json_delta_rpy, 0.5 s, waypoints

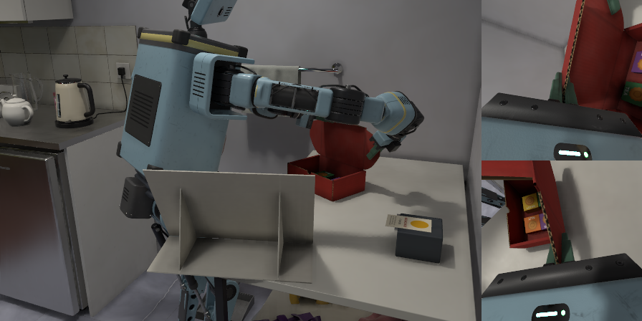R 539 -351 141, -5 62 -78, 100 5 -2, 2. L 509 -171 239, 88 -37 -32, -34 -1 -94, 2. Base. Camera -614 -1395 641, 49 81 -32, 85 -52 -3

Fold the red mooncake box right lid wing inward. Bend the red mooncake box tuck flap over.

{"right": {"position": {"x": 0.4, "y": -0.3, "z": 0.2}, "rotation": {"roll": -0.1, "pitch": 0.7, "yaw": -0.1}, "grip": 0.00}, "left": {"position": {"x": -1.3, "y": -0.1, "z": -9.3}, "rotation": {"roll": 2.0, "pitch": -21.5, "yaw": -1.0}, "grip": 0.00}, "base": {"forward": -0.1, "left": -0.2, "turn_left": 0.0}}
